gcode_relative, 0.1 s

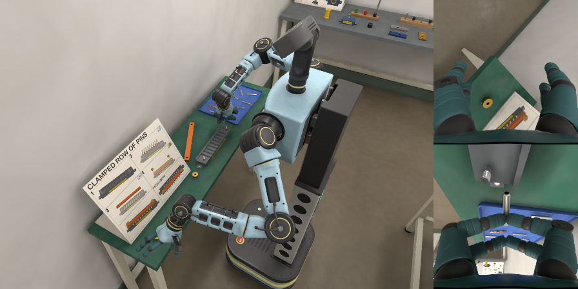R 424 -175 63, 10 -45 -89, 98 22 0, 0, tips 19 -7 108, 19 8 109, -19 6 108, -19 -6 108. L 241 600 83, 23 50 -84, 50 68 54, 112, tips 19 66 131, 19 -66 131, -19 -66 131, -19 66 131. Base. Camera -191 911 1134, 37 -59 -72, -85 -53 1

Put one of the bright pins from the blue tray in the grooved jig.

T1 G91 G1 X-0.9 Y11.9 Z1.9 A-0.1 B0.0 C4.0 S0.0
